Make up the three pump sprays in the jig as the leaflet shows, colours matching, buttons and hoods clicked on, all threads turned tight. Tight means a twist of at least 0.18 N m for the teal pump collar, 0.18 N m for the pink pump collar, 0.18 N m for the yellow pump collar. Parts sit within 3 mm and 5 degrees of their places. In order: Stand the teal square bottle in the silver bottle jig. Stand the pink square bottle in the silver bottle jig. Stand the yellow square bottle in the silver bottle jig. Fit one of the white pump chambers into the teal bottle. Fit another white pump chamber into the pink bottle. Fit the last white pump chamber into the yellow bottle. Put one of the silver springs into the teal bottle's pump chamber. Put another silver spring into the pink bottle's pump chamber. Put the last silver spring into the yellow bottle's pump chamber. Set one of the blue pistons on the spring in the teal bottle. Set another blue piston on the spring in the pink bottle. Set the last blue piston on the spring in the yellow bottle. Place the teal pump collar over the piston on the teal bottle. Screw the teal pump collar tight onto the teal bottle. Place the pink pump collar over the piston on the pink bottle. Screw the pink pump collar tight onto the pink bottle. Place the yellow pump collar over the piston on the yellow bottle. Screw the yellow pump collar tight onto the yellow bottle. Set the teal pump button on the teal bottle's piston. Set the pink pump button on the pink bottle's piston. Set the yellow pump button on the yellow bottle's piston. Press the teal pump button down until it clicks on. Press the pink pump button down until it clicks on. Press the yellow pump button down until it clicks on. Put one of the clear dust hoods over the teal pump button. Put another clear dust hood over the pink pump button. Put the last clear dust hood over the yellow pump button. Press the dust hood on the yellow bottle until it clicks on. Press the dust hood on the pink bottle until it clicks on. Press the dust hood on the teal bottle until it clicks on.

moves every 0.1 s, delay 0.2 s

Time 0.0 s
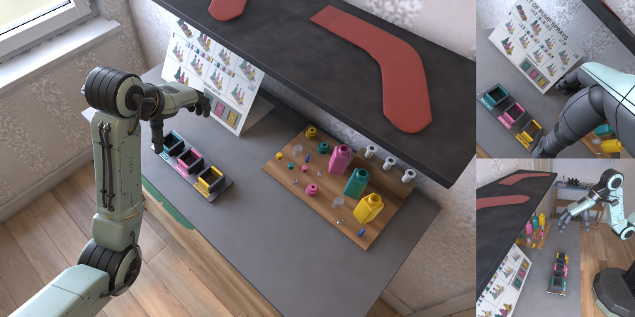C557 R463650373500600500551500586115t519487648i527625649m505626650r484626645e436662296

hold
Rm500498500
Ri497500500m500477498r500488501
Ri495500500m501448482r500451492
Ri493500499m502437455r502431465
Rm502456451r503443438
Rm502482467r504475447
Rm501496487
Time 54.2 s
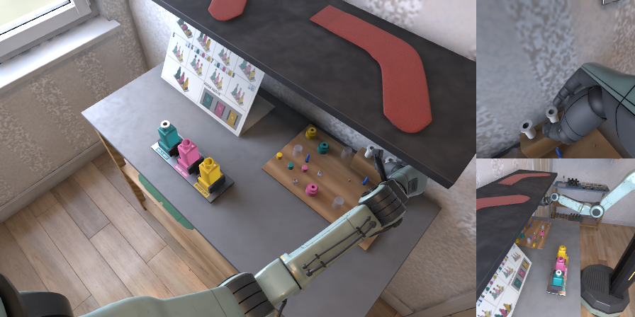C557 R604687370498566575600497505023t519527649i519585650m508552589r487549580e502661277

hold
hold
hold
R500500500
R500503504
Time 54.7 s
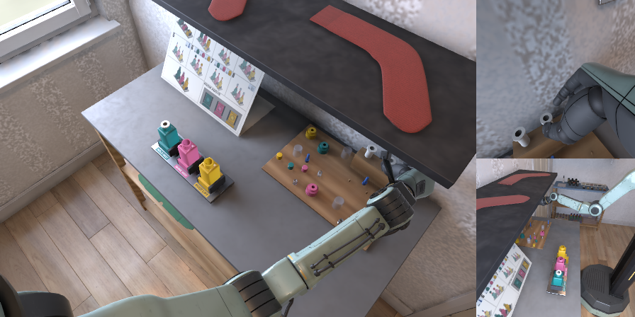C557 R605687370499566575600497505023t519527649i519585650m508552589r487549580e503660277

R499508511
R499512514
R499512510
R499509505
hold
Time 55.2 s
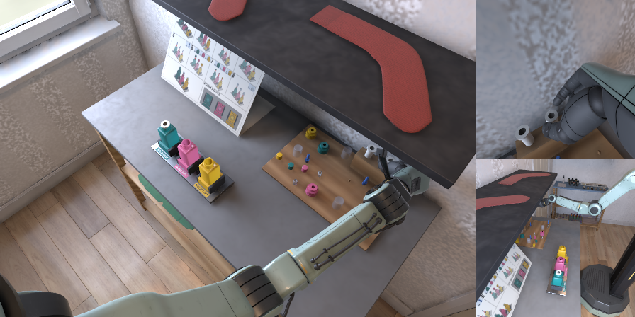C557 R605692374499566575600497505023t519527649i519585650m508552589r487549580e504659280

hold
R500500500
hold
Rt500504500i501494500
Rt500505500i501493500
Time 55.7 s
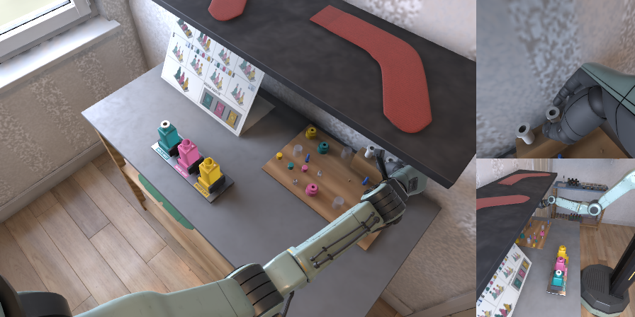C557 R605693375499566575600497505023t519527649i519585650m508552589r487549580e504659280

Rt500505500i501493500
Rt500504500i501493500
Rt500504500i501493500
Rt500504500i501493500
Rt500503499i500496498
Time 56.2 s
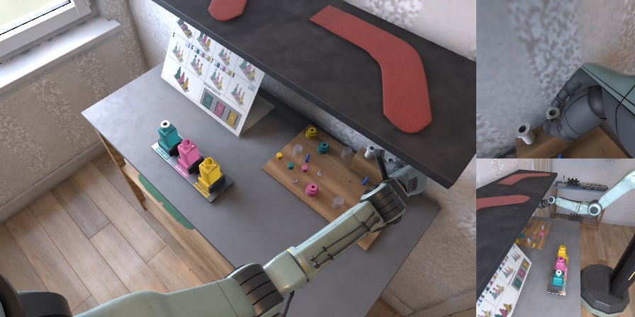C557 R605693375499566575600497505012t519533649i521576651m508552590r487549580e504659280

Rt501507498i501493497m500500497r500500497
Rt501511497i501490496m500500496
Rr500500496
R500491500m500500496r500500497
R500475500m500500496r500500497
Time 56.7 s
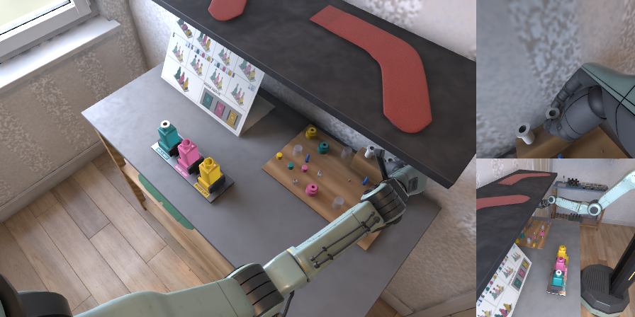C557 R605693375499566575600497505010t520534649i521573650m508553586r487549576e504659280

R500463500t500511498m500500496r500500497
R499460500m500500496r500501497
R490466501t501511497m500500496r500501497
R476479503
R462491504m500500497r500501497
